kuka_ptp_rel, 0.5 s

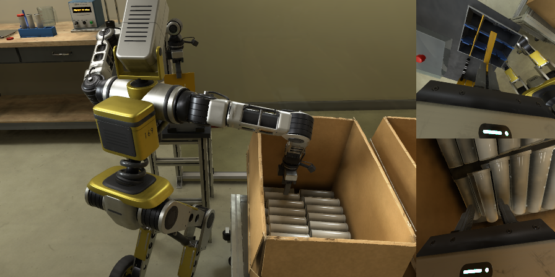R joints 65 75 -112 89 89 -38 80, 344 -435 549, 8 11 -99, -91 -39 -12, 52. L joints 114 30 -92 98 113 -97 14, 415 98 956, -1 0 -100, -82 -58 1, 2. Torso joints 257. Base. Camera -796 -694 1483, 75 41 -51, 46 -89 -4

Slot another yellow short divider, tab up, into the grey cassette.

R: PTP_REL {A1 -0.02, A2 -0.02, A3 0.00, A4 -0.05, A5 0.05, A6 0.02, A7 -0.05}
L: PTP_REL {A1 -3.61, A2 -3.43, A3 -0.06, A4 -2.08, A5 -3.06, A6 1.73, A7 -8.20}
L: GRIP(0.2)
